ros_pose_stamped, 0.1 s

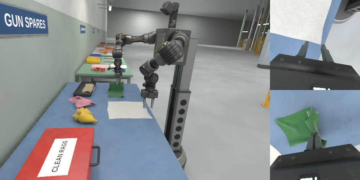R 475 -136 896, -1 -14 -99, -8 -99 14, 4. L 285 377 882, 0 0 -100, -100 0 0, 43. Base. Camera 572 1409 1351, -17 -93 -32, -99 15 7
right_pose: {position: {x: 0.4748, y: -0.1357, z: 0.8957}, orientation: {x: 0.997, y: -0.042, z: -0.001, w: 0.071}}
right_gripper: {position: 0.0038}
left_pose: {position: {x: 0.2849, y: 0.3769, z: 0.8821}, orientation: {x: 0.708, y: -0.706, z: 0.002, w: 0.001}}
left_gripper: {position: 0.0432}
base: {forward: 0.0000, left: 0.0000, turn_left: 0.000}

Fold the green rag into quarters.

right_pose: {position: {x: 0.4771, y: -0.1104, z: 0.8890}, orientation: {x: 0.995, y: -0.042, z: -0.003, w: 0.091}}
right_gripper: {position: 0.0051}
left_pose: {position: {x: 0.2846, y: 0.3767, z: 0.8824}, orientation: {x: 0.708, y: -0.706, z: 0.002, w: 0.001}}
